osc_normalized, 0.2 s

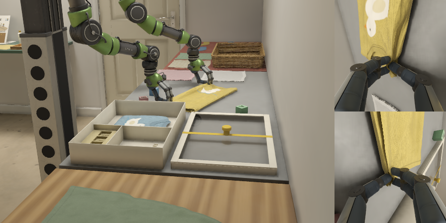R 426 20 29, 58 -33 -74, 64 -37 67, 0, tips 0 -6 142, 12 8 145, -12 8 145. L 610 347 30, 58 -33 -74, -65 36 -67, 0, tips 0 6 142, 12 -7 145, -12 -7 145. Base. Camera 634 -1688 560, -12 94 -32, 99 11 -3

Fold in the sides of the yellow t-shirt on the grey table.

[0.002, 0.000, 0.008, 0.000, 0.000, 0.000, 0.95, 0.000, -0.093, 0.039, 0.000, 0.081, 0.029, 0.000, 0.081, 0.029, -0.001, 0.000, 0.009, 0.000, 0.000, 0.000, 0.94, 0.000, 0.092, 0.036, 0.000, -0.079, 0.026, 0.000, -0.079, 0.026, 0.000, 0.000, 0.000]
